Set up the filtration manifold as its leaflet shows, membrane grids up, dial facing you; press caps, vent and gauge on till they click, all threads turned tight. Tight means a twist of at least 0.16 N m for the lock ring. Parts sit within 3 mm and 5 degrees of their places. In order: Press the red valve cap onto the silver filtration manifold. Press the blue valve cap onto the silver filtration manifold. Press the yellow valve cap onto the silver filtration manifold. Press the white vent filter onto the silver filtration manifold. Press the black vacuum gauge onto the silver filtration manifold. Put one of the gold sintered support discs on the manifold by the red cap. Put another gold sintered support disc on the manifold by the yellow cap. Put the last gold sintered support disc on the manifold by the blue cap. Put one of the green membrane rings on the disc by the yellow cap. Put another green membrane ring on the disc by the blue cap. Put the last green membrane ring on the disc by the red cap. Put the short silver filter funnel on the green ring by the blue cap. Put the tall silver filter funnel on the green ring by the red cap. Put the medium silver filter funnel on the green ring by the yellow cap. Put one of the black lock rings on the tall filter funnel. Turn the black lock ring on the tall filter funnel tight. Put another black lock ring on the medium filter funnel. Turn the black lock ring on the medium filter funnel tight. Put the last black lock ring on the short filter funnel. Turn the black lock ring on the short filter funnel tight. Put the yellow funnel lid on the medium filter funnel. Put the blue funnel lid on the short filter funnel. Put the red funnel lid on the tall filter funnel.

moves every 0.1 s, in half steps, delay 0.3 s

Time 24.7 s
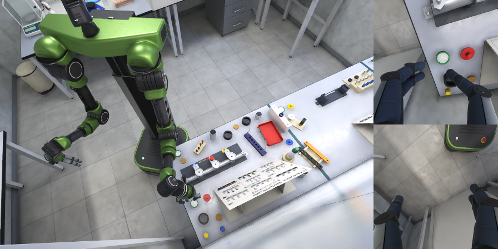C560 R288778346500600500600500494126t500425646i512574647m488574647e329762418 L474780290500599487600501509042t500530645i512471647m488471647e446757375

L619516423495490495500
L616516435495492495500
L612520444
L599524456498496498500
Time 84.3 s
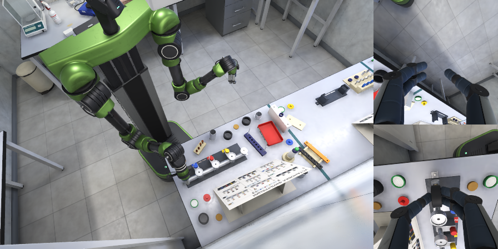C560 R469777320500600501458499591013t500486646i512516646m488516646e395761374 L550767481519598505530489595034t500526645i512475646m488475646e463763458

Rt500518492i500484494m500485494
R498500500t500529483i500475488m500476488
R498502500t500533479i500472486m500472486
R498506502t500533479i500472485
R498508502t500532480
R498510502
R498514502m500472486
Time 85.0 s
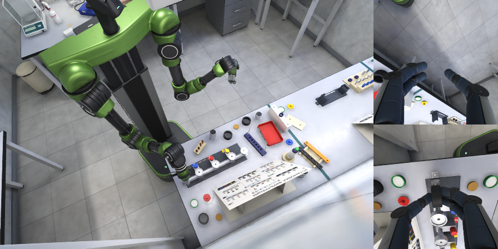C560 R469777320500600501458499591011t500487645i512516646m488516646e395761374 L550767481519598505530489595034t500526645i512475646m488475646e463763458

R498516502
R496520501
R496524501
R496526501
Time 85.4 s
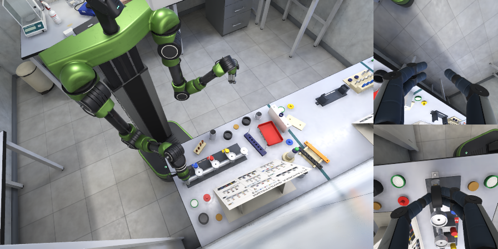C560 R469778320500600501458500591011t500487645i512516646m488516646e395761374 L550767481519598505530489595034t500526645i512475646m488475646e463763458

R496530501t500533478i500473487m500473487
R496532501
R496534501
R496536501
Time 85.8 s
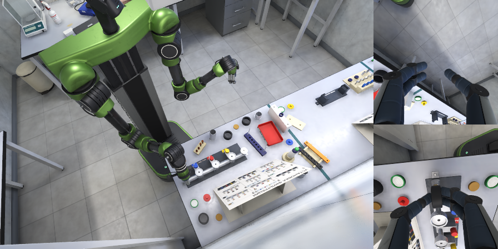C560 R469778320500600500458500591011t500488644i512516645m488516645e395761374 L550767481519598505530489595034t500526645i512475646m488475646e463763458

hold
R498500498500500500500
hold
hold
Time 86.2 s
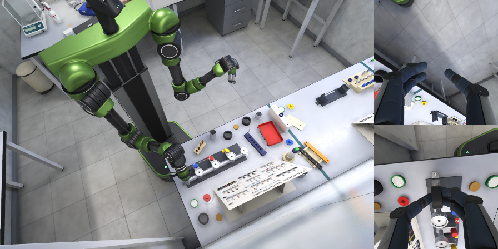C560 R470779320501600500458500591011t500488643i512516645m488516645e395761374 L550767482519598505530489595034t500526645i512475646m488475646e463763458

hold
hold
hold
Rt500528484i500476490m500476490
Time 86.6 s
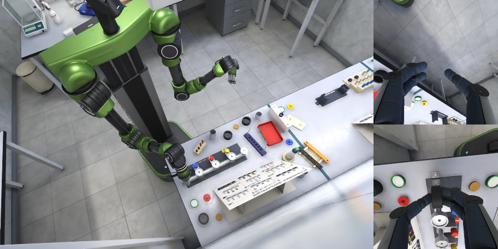C560 R470778320500600501458500591011t500488643i512516645m488516645e395761374 L550767481519598505530489595034t500526645i512475646m488475646e463763458

Rt500513495i500490497m500489497
R498502500t500499500i500500501m500500501
Rt500498500i500502500m500502500
Rt500497500i500503500m500503500
Rt500497499i500503499m500503499
R498500500t500493501i500505500m500505500
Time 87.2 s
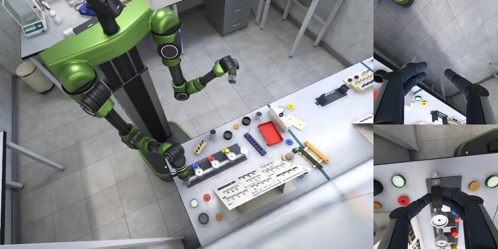C560 R470778320501600500458500591014t500486644i512517646m488517646e395761374 L550767481519598505530489595034t500526645i512475646m488475646e463763458

Rt500493501i500505500
R498494500t500494502i500503501m500503501
R498478502t500496501i500501501
R498460500
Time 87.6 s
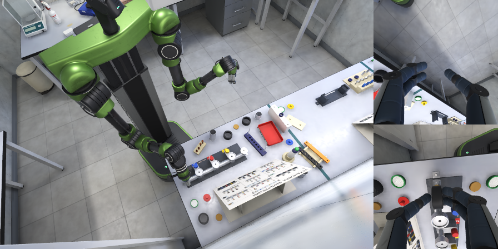C560 R470779320501600500458500591023t500481644i512522645m488522646e395761374 L550767481519598505530489595034t500526645i512475646m488475646e463763458

R498442502
R498432502
R498438502
R498450500
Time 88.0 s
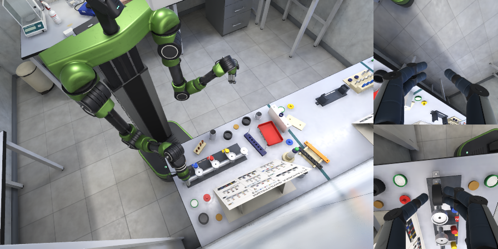C560 R470775320501600500458500591030t500476645i512524646m488524647e395760374 L550767481519598505530489595034t500526645i512475646m488475646e463763458

R498470500
hold
hold
hold
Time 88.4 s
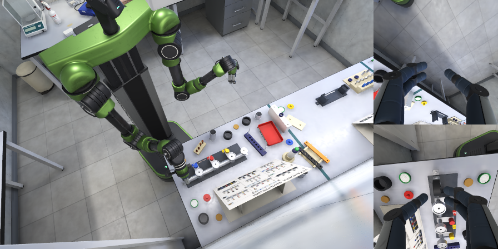C560 R470766320501600500458500591030t500476645i512524646m488524647e399759372 L550767481519598505530489595034t500526645i512475646m488475646e463763458

R498498502
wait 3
Rt500497501i500503501m500502501
Rt500485504i500514503m500514503
Rt500469505i500529504m500529504
Rt500460501i500542500m500543500
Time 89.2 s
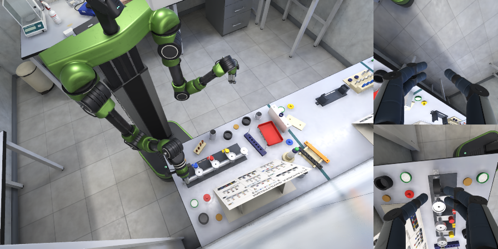C560 R470765320501600500458500591030t500476645i512524646m488524647e401759371 L550767481519598505530489595034t500526645i512475646m488475646e463763458

Rt500464497i500538497
Rt500476495m500525495
hold
Rm500506498
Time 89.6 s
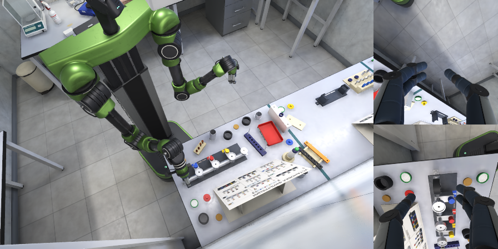C560 R470765320501600500458500591097t500443650i512556650m488557651e401759371 L550767481519598505530489595034t500526645i512475646m488475646e463763458

hold
R504498493t500508500i500492500m500492500
R517496477500498498500t500512500i500489500m500488500
R538494455500494498500t500511500i500489500m500489500
R560492431500490498500t500510499i500490499m500489499
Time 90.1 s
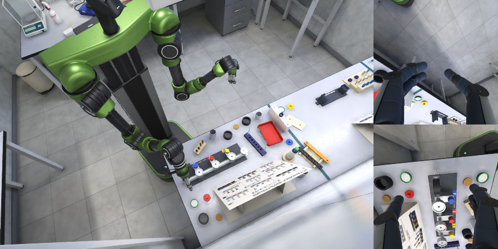C560 R470765320501600500458500591126t500425646i512573647m488574647e401759371 L550767481519598505530489595034t500526645i512475646m488475646e463763458

R578494412499488496500t500511500i500490500m500489500
R587496398499488496500t500511500i500489500m500489500
R592502393499488496500t500512500i500489500m500488500
R595508389499488494500t500511498i500489499m500488497
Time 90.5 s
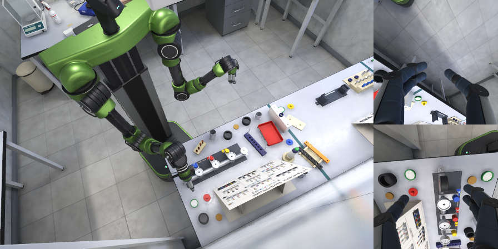C560 R475765314501600500456500590105t500438646i512560647m488560647e405757367 L550767481519598505530489595034t500526645i512475646m488475646e463763458

R595518391499488494500t500511494i500489494m500488493
R593532391497488493500t500512488i500488489m500487487
R590548396497488493500t500512486i500488485m500489487
R584568403497488493500t500508498i500495499m500496499
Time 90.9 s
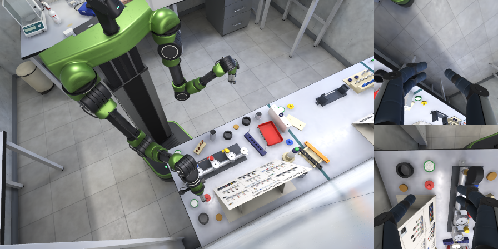C560 R489765298503600501450501587077t500452645i512547647m488546646e416750357 L550767481519598505530489595034t500526645i512475646m488475646e463763458

R573586417499488494500t500501497i500499497m500500497
R557602434499488494500t500504499i500498499m500498499
R539608451499488494500t500515492i500488494m500488494
R525604471497488493500t500501497i500499497m500500499
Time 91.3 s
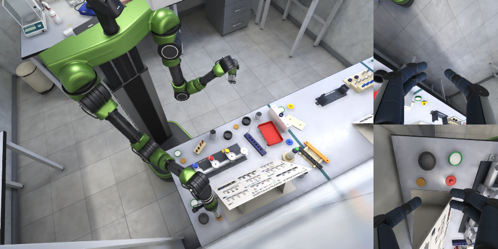C560 R503771282505600501445502583049t500466633i512533635m488532634e425741347 L550767481519598505530489595034t500526645i512475646m488475646e463763458

R514586483497490493500t500507496i500495498m500495497
R506566493499490496500t500493500i500504498m500505499
R501542496
R498524500m500504500
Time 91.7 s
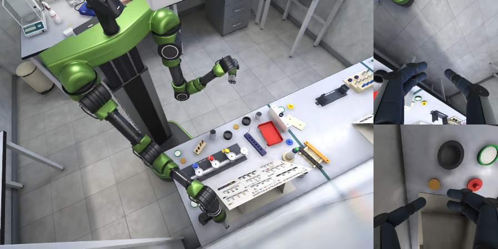C560 R511787273507600501440503580034t500475630i512527632m488526632e430734341 L550767481519598505530489595034t500526645i512475646m488475646e463763458

Rt500497500
hold
hold
hold
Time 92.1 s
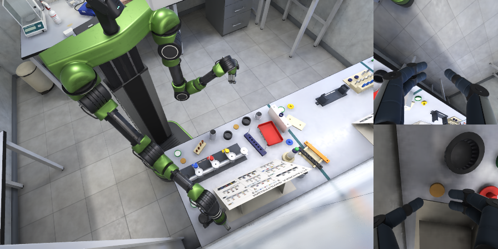C560 R513796272508600501436504577044t500469630i512530631m488530631e430733340 L550767481519598505530489595034t500526645i512475646m488475646e463763458

hold
R498518502
R497536503
R497544503
R497538503
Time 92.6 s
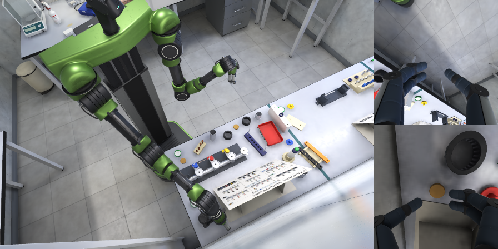C560 R513796272509600501436505577046t500468630i512531631m488531631e430733340 L550767481519598505530489595034t500526645i512475646m488475646e463763458

R498522502
hold
hold
hold
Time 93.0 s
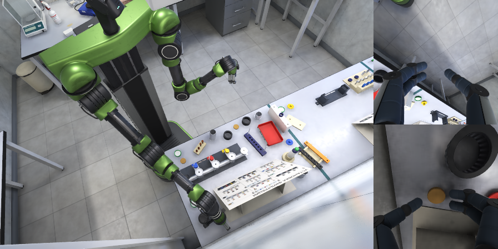C560 R512802272509600501436504577046t500468630i512531631m488531631e431732340 L550767481519598505530489595034t500526645i512475646m488475646e463763458

hold
Rt500505500i500495500m500495500
hold
Rt500505500i500495500m500495500
Rt500505500i500495500m500495500
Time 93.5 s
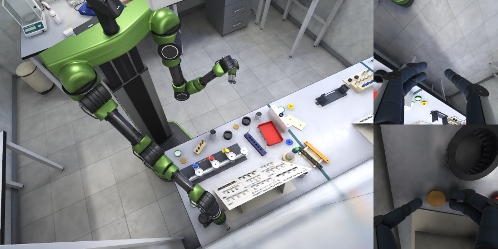C560 R512803272509600501436505577046t500468630i512531631m488531631e431732339 L550767481519598505530489595034t500526645i512475646m488475646e463763458

Rt500505500i500495500m500495500
Rt500505500i500495500m500495500
Rt500505500i500495500m500495500
Rt500505500i500495500m500495500
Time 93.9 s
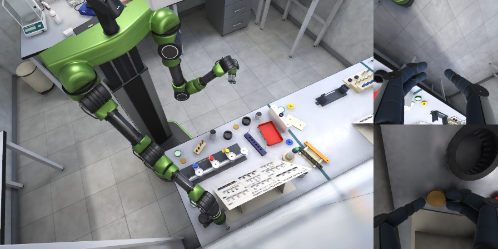C560 R512803272509600501436504577033t500474630i512525630m488525631e431732339 L550767481519598505530489595034t500526645i512475646m488475646e463763458

Rt500505500i500495500m500495500
Rt500502499i500499499m500499499
Rt500505497i500496498m500496498
Rt500509494i500493496m500493496
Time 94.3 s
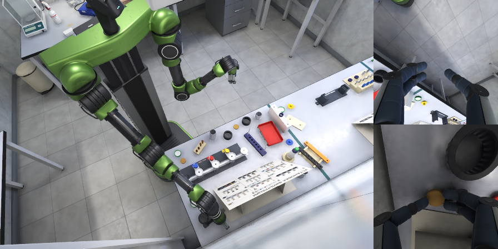C560 R513803272509600501436505577023t500480630i512520631m488520631e431732339 L550767481519598505530489595034t500526645i512475646m488475646e463763458

Rt500510494m500492496
Rt500511494i500491496m500491496
hold
hold
R496482501500504500500
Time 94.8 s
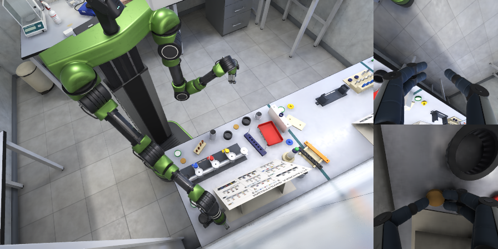C560 R512803272509600501436505577023t500480629i512520631m488520631e431732339 L550767481519598505530489595034t500526645i512475646m488475646e463763458

R489462502500508500500
R469440500500516500500
R445428500500526500500
R414430500500534500500
R391438501500538500500
R375450500500540500500
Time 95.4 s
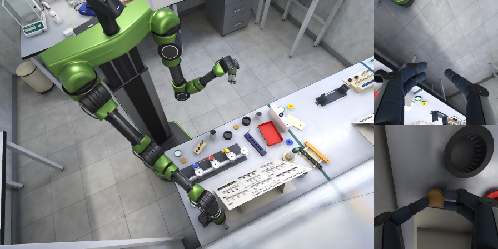C560 R511799272509600501439505579023t500480629i512520631m488520631e430734341 L550767481519598505530489595034t500526645i512475646m488475646e463763458

R369460501500540500500
R365468500500540500500
R363472499500540500500
R363476499502540500500
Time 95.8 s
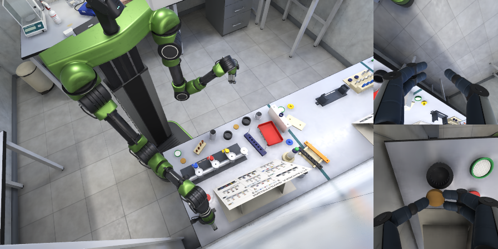C560 R497789272509600499455505589023t500480629i512520631m488520631e420743346 L550767481519598505530489595034t500526645i512475646m488475646e463763458

R363476499502542502500
R369478499502542502500
R380478499500542502500
R396482500500540502500
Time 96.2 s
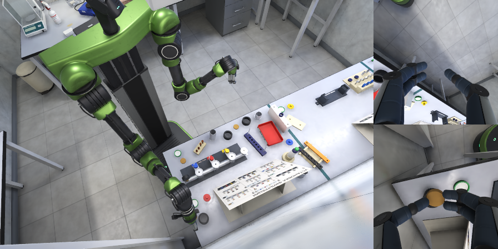C560 R477785272509600497475505597023t500480629i512520631m488520631e409751351 L550767481519598505530489595034t500526645i512475646m488475646e463763458

R412484500500538500500
R434488500500532500500
R453490500500526500500
R471496500
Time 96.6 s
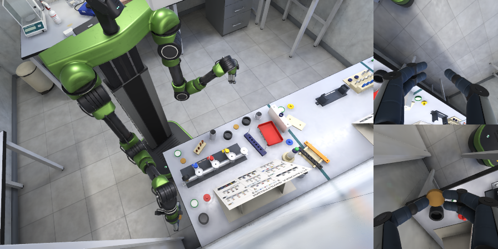C560 R458782272508600495497505600023t500480629i512520631m488520631e401755355 L550767481519598505530489595034t500526645i512475646m488475646e463763458

hold
R494498501
hold
hold
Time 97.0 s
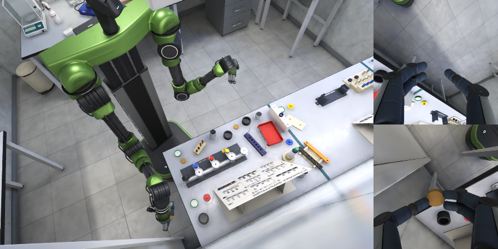C560 R449780271508600494512505599023t500480629i512520631m488520631e398756357 L550767481519598505530489595034t500526645i512475646m488475646e463763458

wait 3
R500500502
hold
hold
R498494502 L498496502
R498480502e502480498 L498482502e500482500
R498462502e502462498 L498462502e502464500
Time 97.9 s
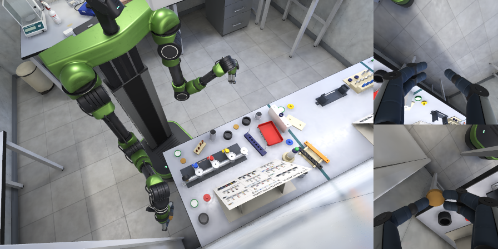C560 R449780271507600494513505599023t500480629i512520631m488520631e398756357 L550767481519598505530489595034t500526645i512475646m488475646e463763458

R498444502e503446497 L498444502e504448501
R498436502e503440497 L498436502e506442501
R498436502e503440497 L498436502e504442501
R498446500e500442498 L498448500e496442499
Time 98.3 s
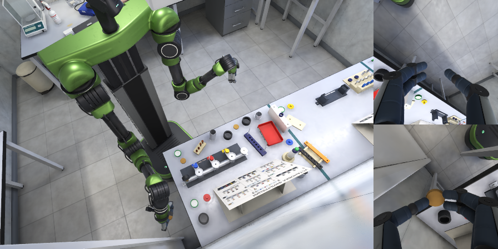C560 R449777272507600494513505599023t500480629i512520631m488520631e398754357 L550764481519598505530489595034t500526645i512475646m488475646e463761458

Re500458500 L498466500e494458499
hold
Rt500510495
L500498502
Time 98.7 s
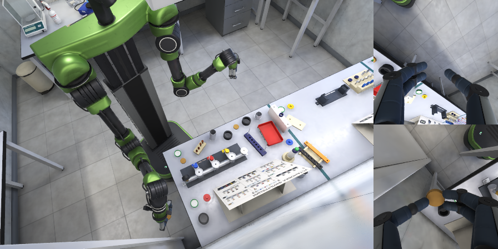C560 R449768272507600494513505599023t500480629i512520631m488520631e398745356 L550754481519598505530489595034t500526645i512475646m488475646e463752458

hold
hold
hold
hold
B500504500
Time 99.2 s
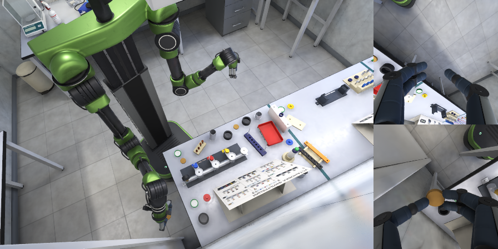C560 R449767271507600494513505599023t500480629i512520631m488520631e398743357 L550754481519598505530489595034t500526645i512475646m488475646e463749458

B501512500
B502521500
B503530500
B503538500
B504546500
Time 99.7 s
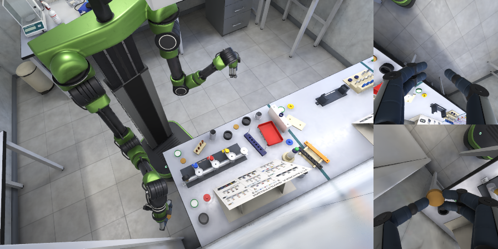C560 R449767272508600494513504599023t500480629i512520631m488520631e399743358 L551753482520598505530489595034t500526645i512475646m488475646e464749459

R501496504 B504553500
B505558499
L500500502 B505563499
B506566500
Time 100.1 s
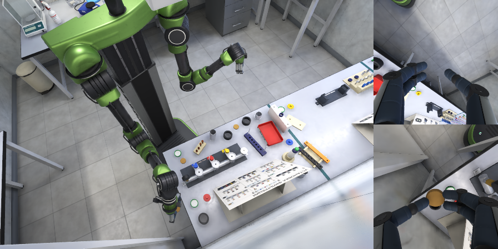C560 R462767281507600494513505599023t500480629i512520631m488520631e411743367 L563753491519598505530489595034t500526645i512475646m488475646e476749468

B506569500
B506570500
B506571500
B506571500
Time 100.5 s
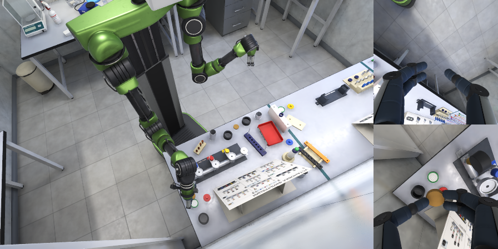C560 R482767297507600494513505599023t500480629i512520631m488520631e432743382 L583753506519598505530489595034t500526645i512475646m488475646e496749483

B505569500
B505565500
B505560500
B505555499
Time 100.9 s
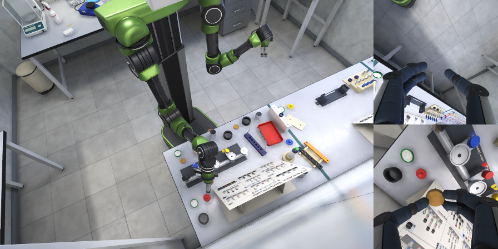C560 R505767314507600494513505599023t500480629i512520631m488520631e455743400 L607753524519598505530489595034t500526645i512475646m488475646e520749501

B504550499
B504543500
B503535500
B502526500
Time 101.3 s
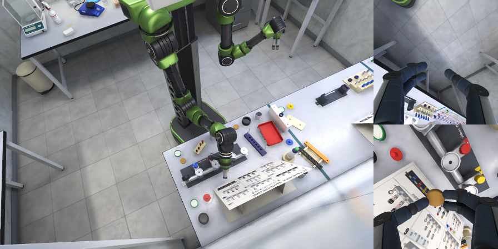C560 R526766330507600494513505599023t500480629i512520631m488520631e475743415 L628754539519598505530489595034t500526645i512475646m488475646e540749516

B501518500
B501509500
hold
hold
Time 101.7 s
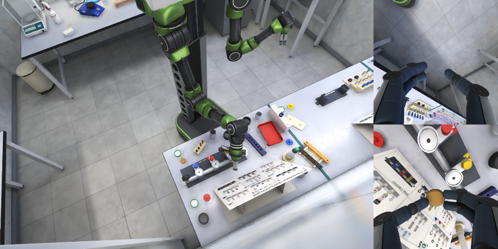C560 R538766339507600494513505599023t500480629i512520631m488520631e487743424 L640754549519598505530489595034t500526645i512475646m488475646e552749526

hold
hold
hold
R481500502500504500500
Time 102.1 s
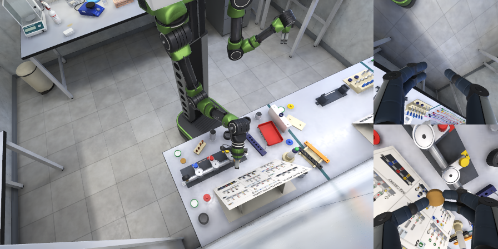C560 R539767340507600494513505599023t500480629i512520631m488520631e489743426 L641753549519598505530489595034t500526645i512475646m488475646e554749527

R459502501500510500500
R424508500500520500500
R402510499500526500500
R387516500500530500500
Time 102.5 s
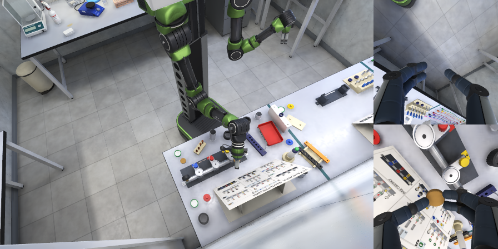C560 R539767340507600494514505599023t500480629i512520631m488520631e489743426 L642754550519598505530489595034t500526645i512475646m488475646e554749527

R387522500500532500500
R403532502502534502500
R424538502502532502500
R449538501502528502500
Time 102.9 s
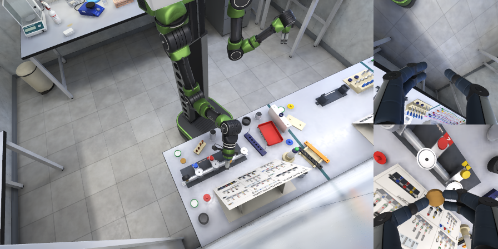C560 R526768340507600493525505597023t500480629i512520631m488520631e484745429 L641753549519598505530489595034t500526645i512475646m488475646e554749527

R471534502500522502500
R484522501
hold
hold
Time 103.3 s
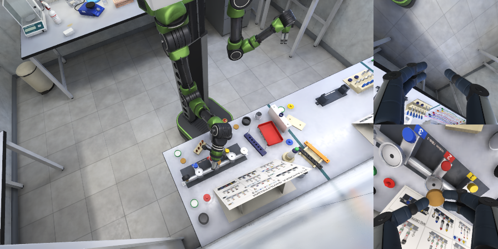C560 R513774340505600493541504591023t500480629i512520631m488520631e480746432 L641753549519598505530489595034t500526645i512475646m488475646e554749527

hold
hold
R498510502
R496520501
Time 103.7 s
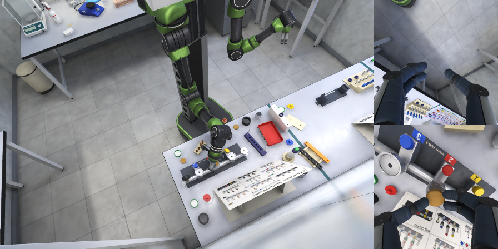C560 R511777340504600493546505588023t500480629i512520631m488520631e479746433 L642753549519598505530489595034t500526645i512475646m488475646e554749527

R496528501
R496528501t500509496i500491495m500490495
R498524502
R498518502
hold
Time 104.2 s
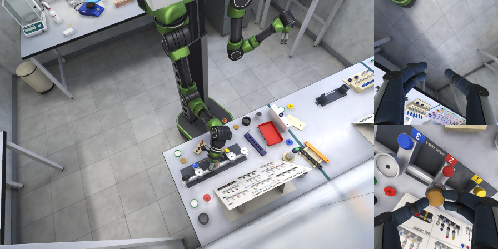C560 R511779340504600493546505588023t500480629i512520631m488520631e479747434 L642753549519598505530489595034t500526645i512475646m488475646e554749527

hold
hold
hold
R496496501
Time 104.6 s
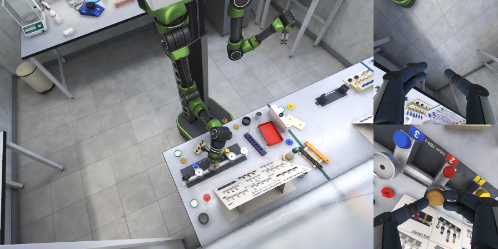C560 R511781340504600492546505588023t500479629i512520630m488520631e478747434 L642754550519598505530489595034t500526645i512475646m488475646e554749527

R496486501
R496476501
R496470499
R498476502
hold
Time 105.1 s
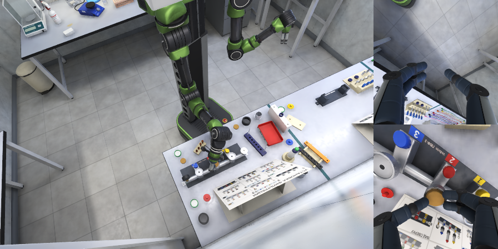C560 R511781340504600492546505588023t500479630i512520630m488520631e478747434 L642754550519598505530489595034t500526645i512475646m488475646e554749527

R500492502
Rt500511495i500492497m500492496
hold
hold
